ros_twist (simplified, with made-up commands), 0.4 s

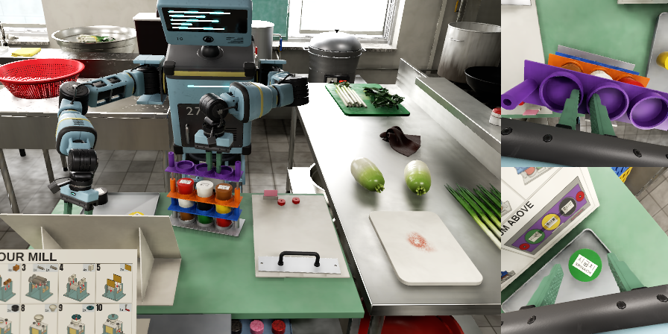R 629 -396 926, 25 -15 -96, -48 -88 1, 69. L 527 29 1074, 0 0 -100, -25 -97 0, 18. Base. Camera 1737 84 1733, -88 4 -47, 4 100 3

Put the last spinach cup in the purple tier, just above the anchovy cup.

right_twist: {linear: {x: 0.000, y: 0.000, z: 0.000}, angular: {x: 0.00, y: 0.00, z: 0.00}}
right_gripper: {position: 0.069}
left_twist: {linear: {x: 0.000, y: -0.001, z: -0.007}, angular: {x: 0.00, y: 0.00, z: 0.00}}
left_gripper: {position: 0.000}
cmd_vel: {linear: {x: 0.000, y: 0.000}, angular: {z: 0.000}}
